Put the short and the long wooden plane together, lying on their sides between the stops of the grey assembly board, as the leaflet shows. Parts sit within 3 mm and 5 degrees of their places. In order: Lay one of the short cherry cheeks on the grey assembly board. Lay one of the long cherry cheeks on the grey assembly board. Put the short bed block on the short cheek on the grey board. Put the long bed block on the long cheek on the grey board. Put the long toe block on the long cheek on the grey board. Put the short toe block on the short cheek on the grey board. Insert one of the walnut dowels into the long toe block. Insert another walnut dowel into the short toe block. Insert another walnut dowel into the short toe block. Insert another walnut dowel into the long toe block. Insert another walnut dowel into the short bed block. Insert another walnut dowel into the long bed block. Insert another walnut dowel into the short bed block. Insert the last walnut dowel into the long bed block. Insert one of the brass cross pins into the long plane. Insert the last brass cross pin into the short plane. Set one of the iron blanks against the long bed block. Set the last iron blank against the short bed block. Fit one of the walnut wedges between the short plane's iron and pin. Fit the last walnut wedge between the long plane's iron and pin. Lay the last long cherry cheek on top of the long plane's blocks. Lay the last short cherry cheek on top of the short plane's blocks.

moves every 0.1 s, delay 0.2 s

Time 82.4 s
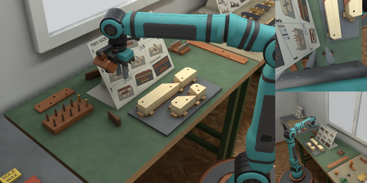C536 R480678515508599508575499434027

R438506487496500504500
R440511487496500504500
R448517488497500504500
R456521490497500503500
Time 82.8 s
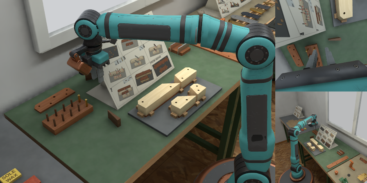C536 R457680510504600503575499434027

R467527492498500503500
R477531495
R487529497
R495524499
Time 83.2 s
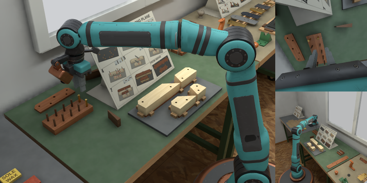C536 R443690507501600500575500434027

R499514500
hold
hold
hold
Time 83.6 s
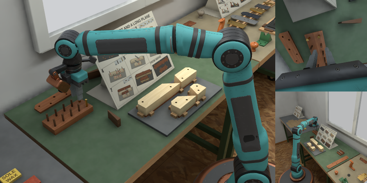C536 R441697507500600500575500434027

hold
R501505499
R501511499
R501516500
R501517500
R502516500
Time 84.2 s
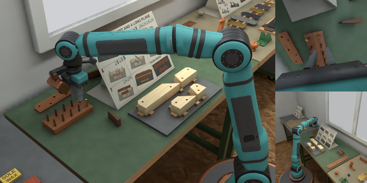C536 R441700506500600500575500434027

R501513500
R501508500
R501505500
hold
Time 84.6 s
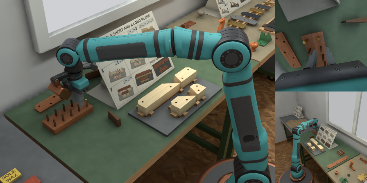C536 R441706507500600500575500434027

hold
R501499500499500500473
hold
hold
